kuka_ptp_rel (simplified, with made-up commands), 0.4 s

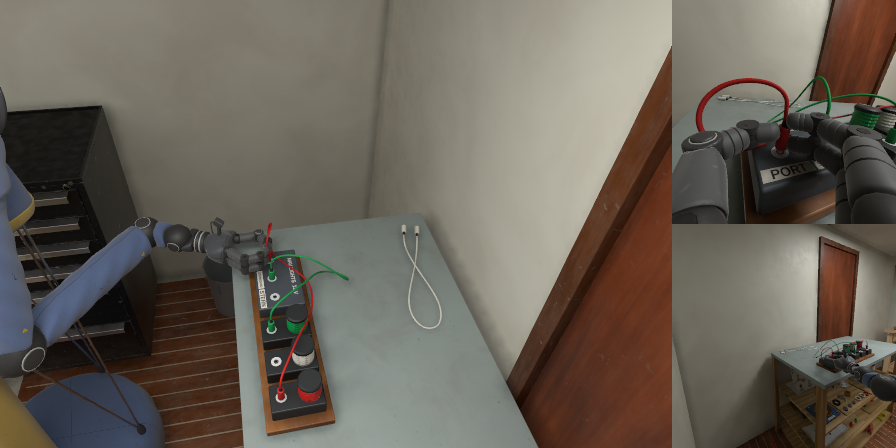R joints -16 -1 -3 110 76 0 80, 484 -545 88, 30 -96 -1, -95 -30 9, 6, tips 0 -16 158, 15 12 160, -15 14 160. Torso joints 892. Base. Camera -281 -1120 1056, 66 33 -67, 47 -88 3

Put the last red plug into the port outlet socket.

PTP_REL {A1 0.06, A2 0.04, A3 0.17, A4 -0.53, A5 -0.14, A6 0.00, A7 0.48}
GRIP(0.0)
